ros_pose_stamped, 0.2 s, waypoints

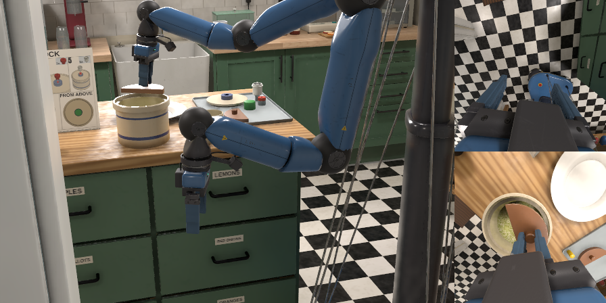R 742 -269 194, 14 -1 -99, -8 -100 0, 21. L 424 354 32, 4 2 -100, 9 -100 -1, 94. Base. Camera 109 1520 638, 19 -92 -35, -98 -19 -3
right_pose: {position: {x: 0.7421, y: -0.2694, z: 0.1940}, orientation: {x: 0.997, y: -0.041, z: 0.068, w: 0.005}}
right_gripper: {position: 0.0212}
left_pose: {position: {x: 0.4237, y: 0.3538, z: 0.0319}, orientation: {x: -0.999, y: -0.045, z: -0.019, w: 0.008}}
left_gripper: {position: 0.0940}
base: {forward: 0.0000, left: 0.0000, turn_left: 0.000}

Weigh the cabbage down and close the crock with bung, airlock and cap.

right_pose: {position: {x: 0.7421, y: -0.2691, z: 0.1953}, orientation: {x: 0.997, y: -0.041, z: 0.069, w: 0.005}}
right_gripper: {position: 0.0003}
left_pose: {position: {x: 0.4232, y: 0.3539, z: 0.0321}, orientation: {x: -0.999, y: -0.040, z: -0.016, w: 0.004}}
base: {forward: -0.0001, left: -0.0001, turn_left: 0.001}
